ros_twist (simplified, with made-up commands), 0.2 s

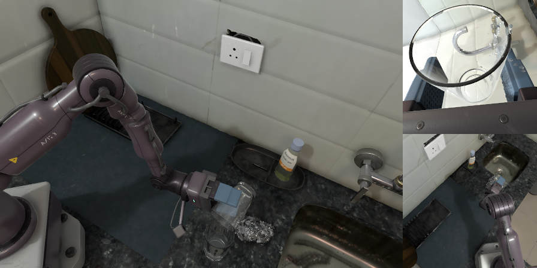R 480 -66 190, 78 -62 6, 17 11 -98, 62. Camera 299 -318 749, 22 63 -75, 96 -27 6

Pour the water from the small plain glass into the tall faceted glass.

twist: {linear: {x: -0.008, y: 0.138, z: 0.121}, angular: {x: -0.43, y: 0.60, z: 0.05}}
gripper: {position: 0.059}
